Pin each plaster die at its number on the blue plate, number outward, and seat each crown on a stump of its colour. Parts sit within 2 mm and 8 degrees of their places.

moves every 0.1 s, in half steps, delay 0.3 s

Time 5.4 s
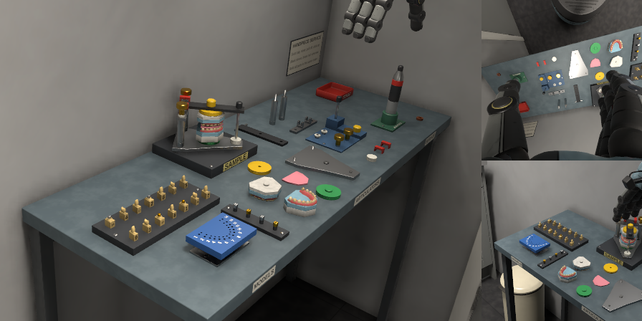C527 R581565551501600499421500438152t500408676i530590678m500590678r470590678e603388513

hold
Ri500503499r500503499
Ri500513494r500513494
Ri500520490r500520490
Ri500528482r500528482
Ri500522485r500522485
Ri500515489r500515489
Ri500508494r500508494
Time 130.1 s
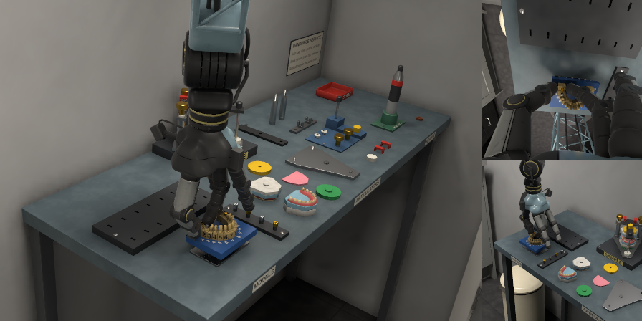C527 R495631455500600500552500586016t500479676i530606672m500519678r470605672e511461400

R501482501i500509493r500512491
R501460501i500505496r500510492
R515452519501494499500i500505496m500501500r500508493
R537460546504486498500i500505496e502472510
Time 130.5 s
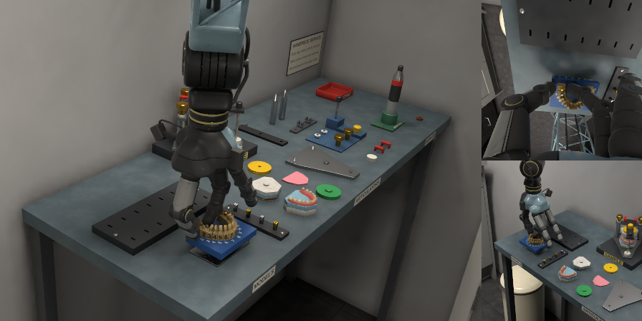C527 R495630455500600500552500586019t500477676i530613666m500520678r470616664e511460400

R556476569506478497500i500513489r500505496e498490520
R566492581507474496500e494506530
R568504583510474495500e492518531
R566510581510476495500i500505496e492528531
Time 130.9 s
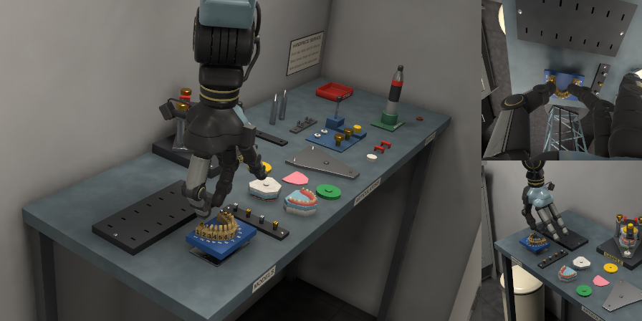C527 R501622463501600502544497590020t500477676i530616665m500521678r470620661e511454402

R550528561508478497500e494546519
R529550536507484498500i500501499e495562506
R513560515504490498500e496562502
R504554504e497554500
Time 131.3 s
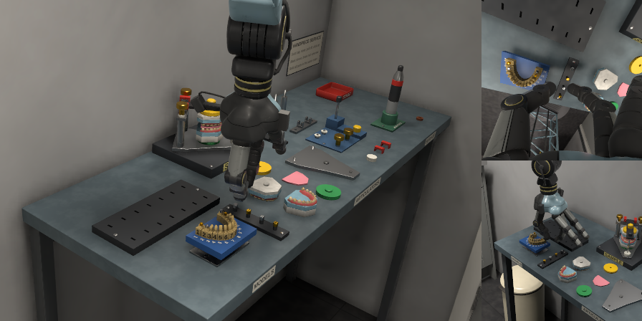C527 R514625479502600509526491596020t500477676i530624657m500521678r470625657e509460409

R501540501
R501528499
R497514497
hold
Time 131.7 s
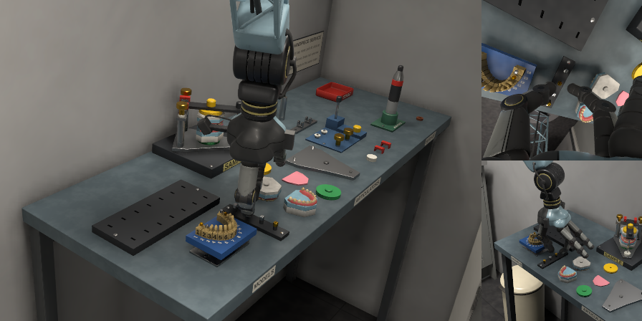C527 R516636481503599510522489597020t500477676i530625657m500521678r470625657e509471409

hold
hold
Rt500502500m500499500
Rt500504500m500496500
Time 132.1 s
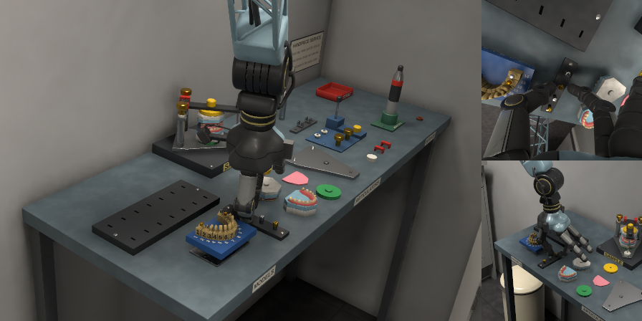C527 R516638481503599511522489597020t500477676i530625657m500521678r470625657e509473409

hold
Rt500504500m500496500
Rt500504500m500496500
R501500501t500499500m500496500
Rm500496500
Rm500496500
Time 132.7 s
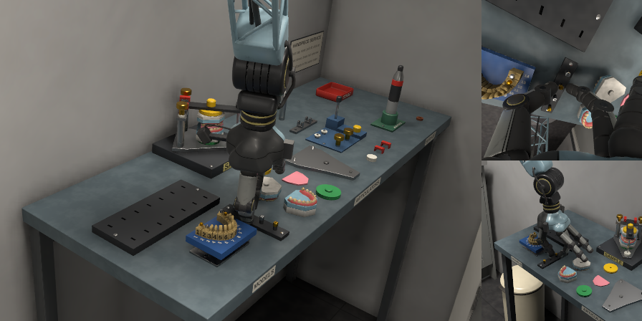C527 R515638481503599511522489597013t500481676i530625657m500517678r470625657e509473409

Rm500496500
Rm500496500
Rm500496500
Rm500499500
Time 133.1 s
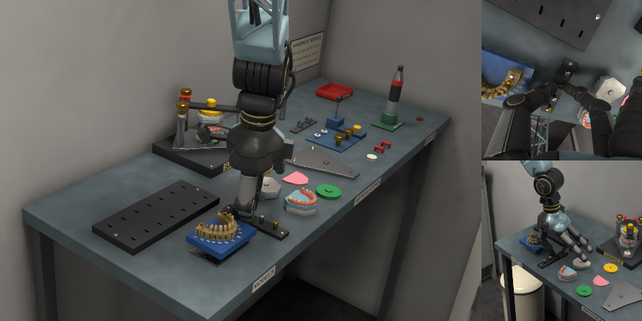C527 R516638481503599511522489597010t500480676i530625657m500512678r470625657e509473410

Rt500502499i500497502m500497498r500497502
Ri500495504r500495504
R500496500t500503499i500494505m500497499r500494505
R500484500i500494505r500494505
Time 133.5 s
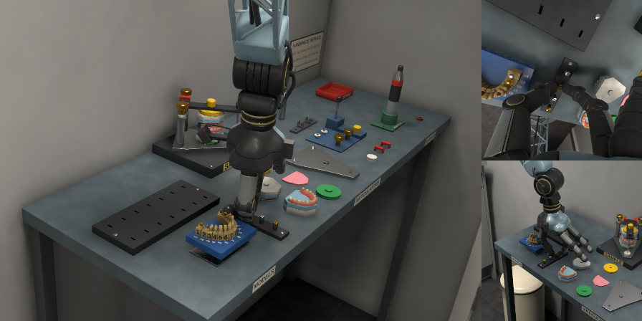C527 R516638481503599511522489597008t500479676i530625657m500510678r470625657e509473410

R500466500i500494505r500494505
R499440499499502501500i500495504r500495504e501446496
R493426490497504500500i500496503e504430493
R472436465497506500500r500498501e508432477
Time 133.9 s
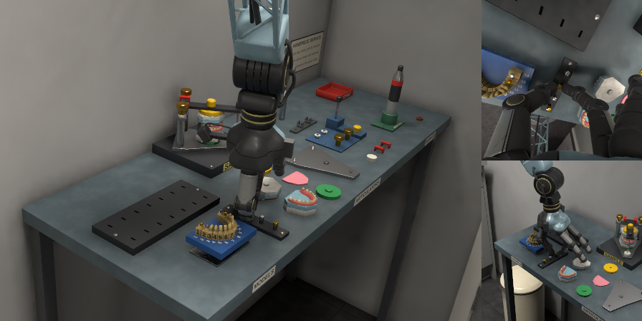C527 R516636481503599511522489597006t500480675i530618662m500509678r470618663e509470409

R451460438494506500500e510448466
R435480420494506500500e510466460
R434496416494506500500e510482454
R432504417496506502500e510496452
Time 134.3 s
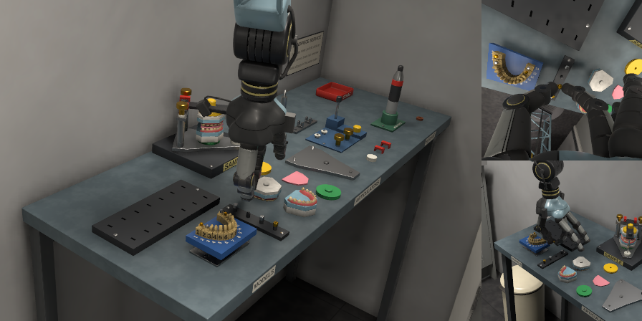C527 R512623476502600509525491596006t500480675i530614666m500509678r470613666e510456405

R444514428497506500500e509508456
R465526456e502522480
R488532483e497528500
R499522499e497518503
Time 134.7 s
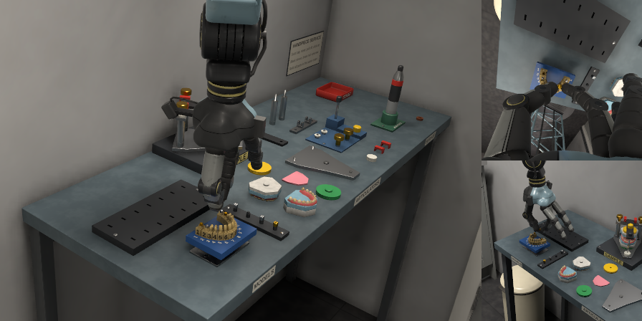C527 R498622459502600505530494595006t500480675i530614666m500509678r470613666e512455395

Re499508501
hold
hold
hold
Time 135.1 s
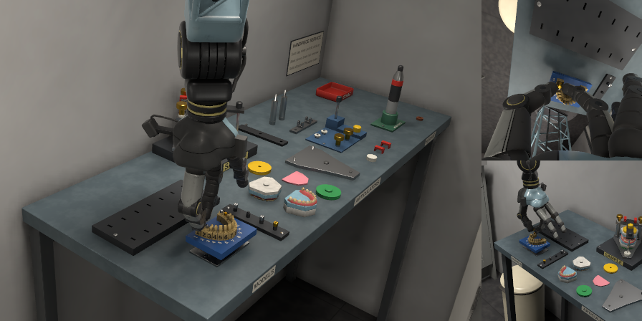C527 R495627455503600505531495595006t500480675i530613666m500509678r470613666e512459394

R500502503
R502504504
R502506504
R501508501
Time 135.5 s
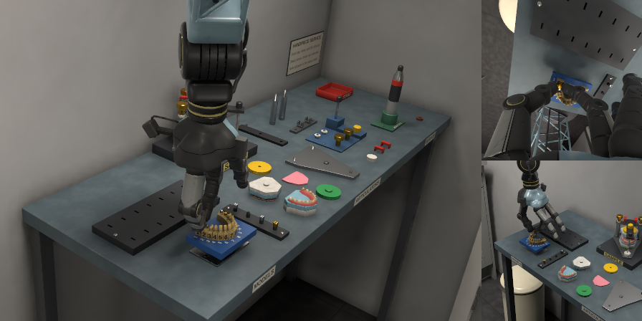C527 R495627455502600505531495595006t500480675i530613666m500509678r470613666e512459394

R500508500
R500506500
hold
hold
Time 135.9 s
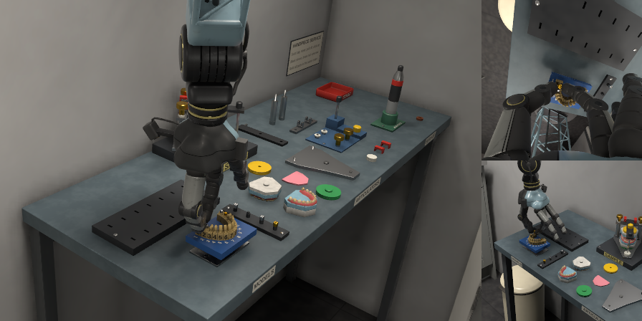C527 R495629456502600505531495595006t500480675i530613666m500509678r470613666e512461395

hold
Rt500501500m500499500
Rt500501500m500499500
Rt500499500m500501500
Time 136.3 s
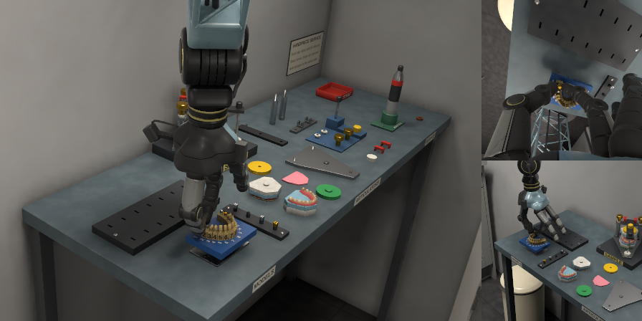C527 R495629456502600505531495595005t500481675i530613666m500509678r470613666e512461395

hold
Rt500498500m500501500
Rt500498500m500502500
Rt500496500m500503500
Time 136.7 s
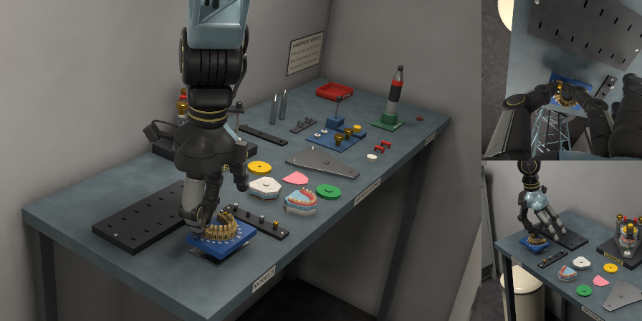C527 R495629456502600505531495595007t500480675i530613666m500510678r470613666e512461395

Ri500502499m500504500r500502499
Rt500498500i500506495m500507500r500507495
Ri500508493r500508494
R503488503t500501500i500508494r500508494
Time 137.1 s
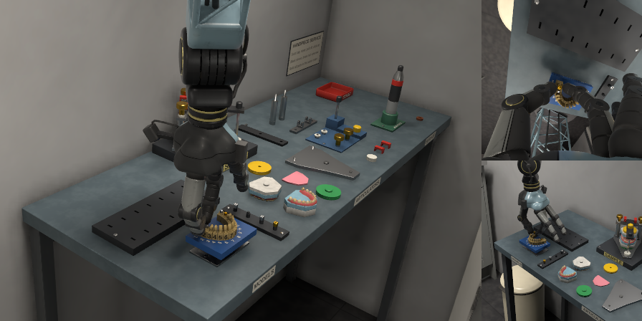C527 R495629456502600505531495595012t500477675i530614666m500512678r470613666e512461395

R506464508t500502500i500506495
R515454531501498501500t500503500i500504497r500503497e502462510
R533470570503494500500e495482531
R547490599504492498500r500501499e489502556
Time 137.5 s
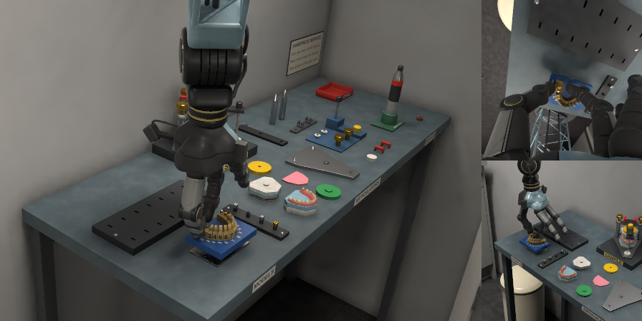C527 R495627456502600505531495595019t500476675i530622659m500518678r470622659e512458396

R552500612504492498500e487512570
R547512599504494498500r500501499e488524565
R539536575504494498500e490546546
R524556547504494498500e492560531
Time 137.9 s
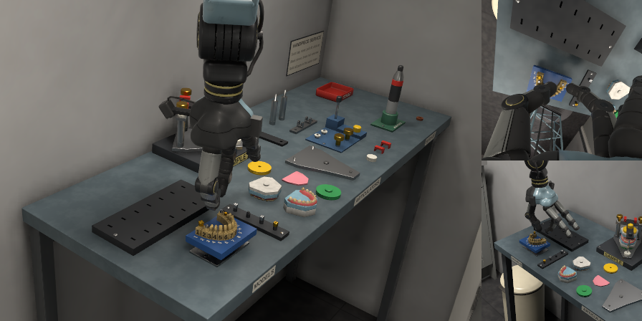C527 R502622471502600507527492596016t500479675i530625657m500519678r470624657e510456406

R511562521
R502552504503500500500
R501538499
R500524497
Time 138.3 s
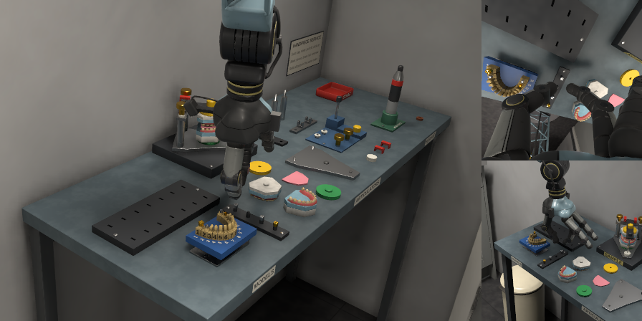C527 R509630485503600510522490597016t500479675i530625657m500519678r470624657e508467414

hold
hold
hold
hold
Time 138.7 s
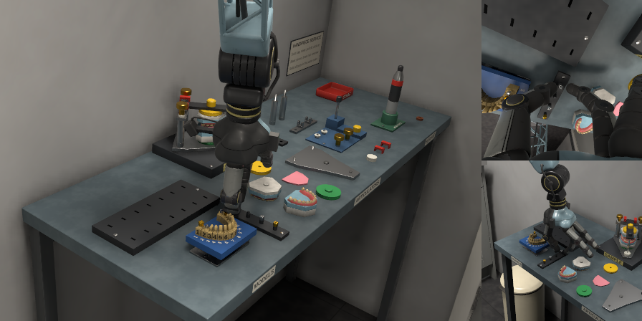C527 R509638485503599510522489597016t500479675i530625657m500519678r470624657e508472415

Rt500502500m500497500
Rt500504500m500495500
hold
Rt500501500m500495500
Rt500499500m500495500
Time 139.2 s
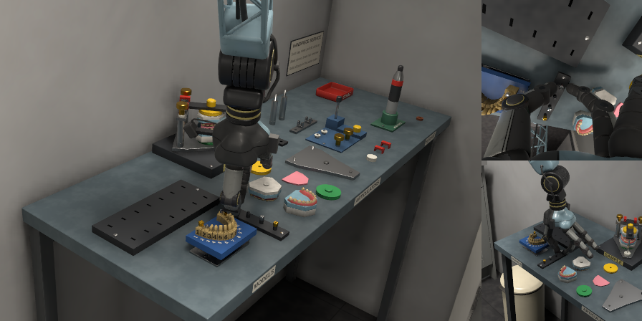C527 R509638485503599511522489597015t500480675i530625657m500518678r470624657e508472415

Rm500495500
Rm500495500
Rt500502500m500498499
Rt500503499i500497502m500497498r500496504
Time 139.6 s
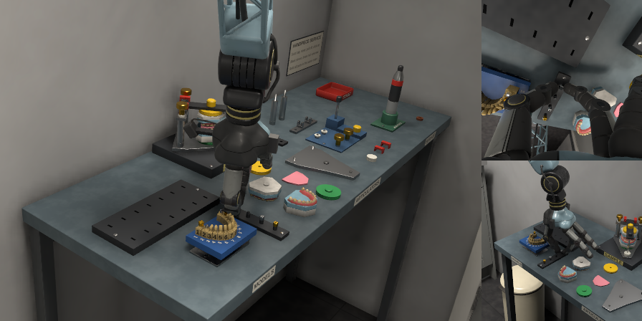C527 R509638485503599511522489597008t500481676i530625657m500512678r470624657e508472415

Rt500504499i500496504m500496498r500495505
R500494500i500494505r500493506
R500482500i500493506
R500462500i500495504r500498502e501470490
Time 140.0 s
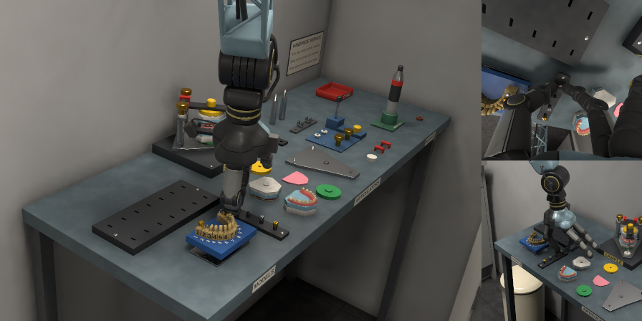C527 R509638485503599511522489597007t500481676i530623659m500510678r470623658e508472415

R500436500499502501500r500497502e502446489
R495426482497504500500e505434480
R480440448496506502500i500498501r500498501e509438462
R469466419494506500500r500497502e511456444
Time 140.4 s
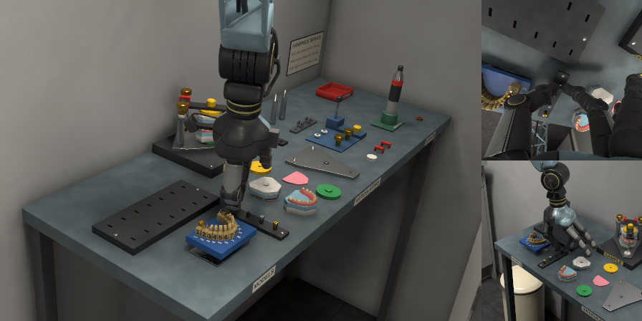C527 R509632485502599511522489597005t500481676i530616664m500510678r470618663e509465414

R463486402494506500500
R461498398496506499500i500499501
R463506399497506500500e512492440
R469514419496504502500e510506449
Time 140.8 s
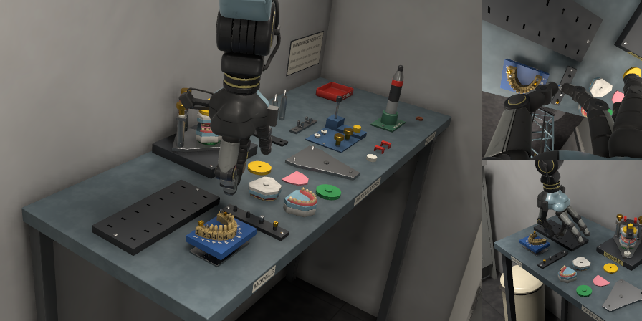C527 R505621473502600507527492596005t500482676i530614665m500510678r470614665e511455404

R483528454
R495532485
R499520499
hold
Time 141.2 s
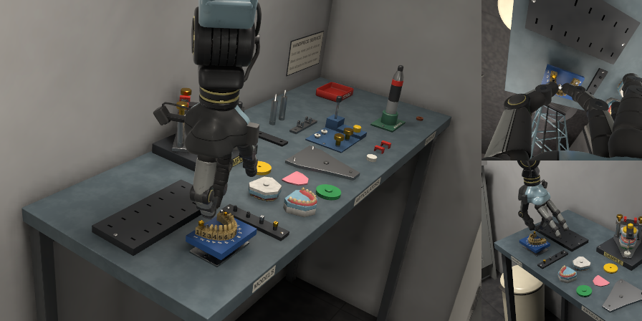C527 R498623455502600505530495595005t500482676i530613666m500510678r470613666e512456394

hold
hold
hold
R503502503
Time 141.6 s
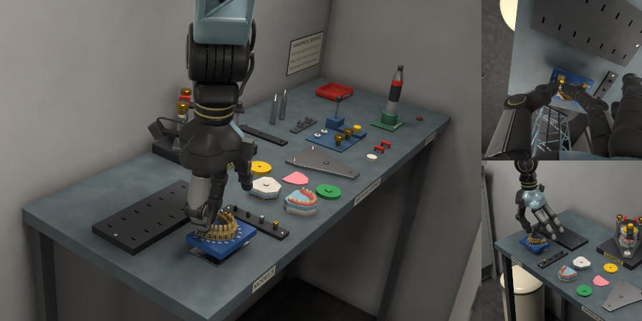C527 R497627454502600505530495595005t500482676i530613666m500510678r470613666e512458395

R503506503
R502508504
R500508503
R500506500
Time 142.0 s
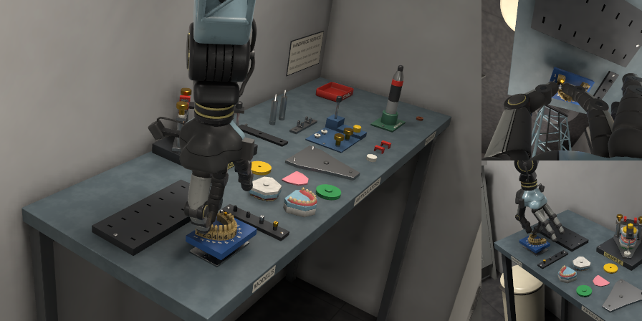C527 R497627454501600504530495595005t500482676i530613666m500510678r470613666e512458395

R500506500
R500502500
hold
hold
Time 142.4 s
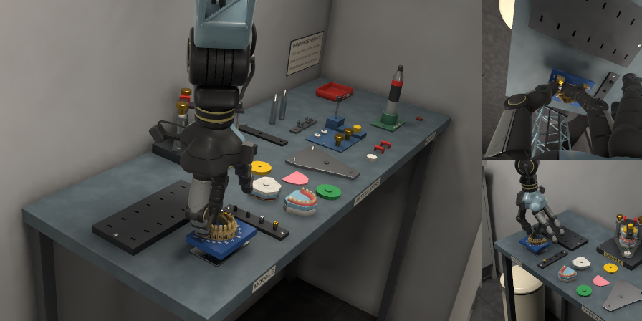C527 R497629454502600504530495595005t500482676i530613666m500510678r470613666e512459396

hold
Rt500501500m500498500
Rt500501500m500499500
Rt500499500m500501500
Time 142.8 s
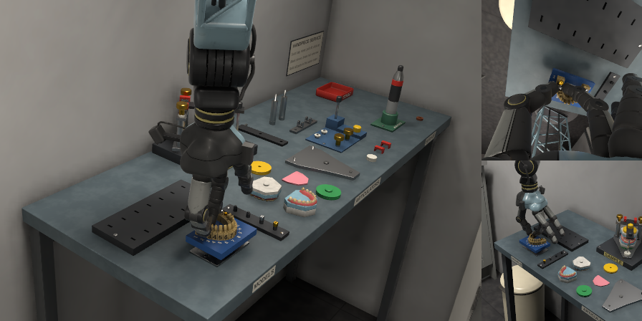C527 R497629454501600504530495595005t500482676i530613666m500510678r470613666e512459396

hold
Rt500498500m500501500
Rt500498500m500501500
Rt500495500m500504500
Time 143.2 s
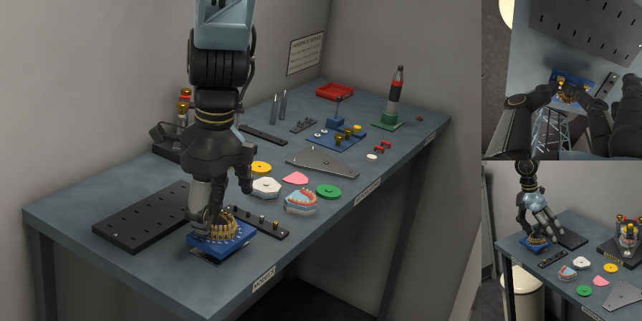C527 R497629454501600504530495595007t500481676i530613666m500511679r470613666e512459396

Rt500496500i500503498m500505500r500503498
Rt500498500i500507495m500507500r500507495
Rt500501500i500508493r500509493
R504488501500502500500t500502500i500507494r500508494
